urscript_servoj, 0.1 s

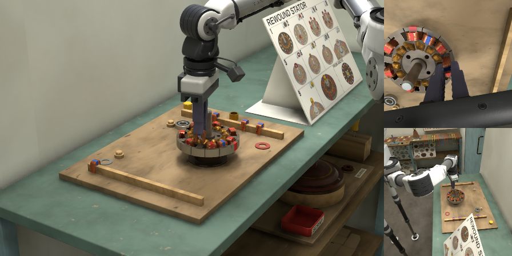R joints 55 110 -91 125 -74 78 56, 626 60 119, 0 0 -100, -22 98 0, 11. Torso joints 608. Base. Camera -21 1125 656, 49 -78 -40, -85 -53 0
servoj([0.9565, 1.9122, -1.5895, 2.1855, -1.2998, 1.3602, 0.9742])
rq_move(229)
set_torso([0.608])
set_base([0.000, 0.000, 0.0000])

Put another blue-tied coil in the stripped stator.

servoj([0.9538, 1.9064, -1.6010, 2.1876, -1.3112, 1.3534, 0.9757])
rq_move(255)
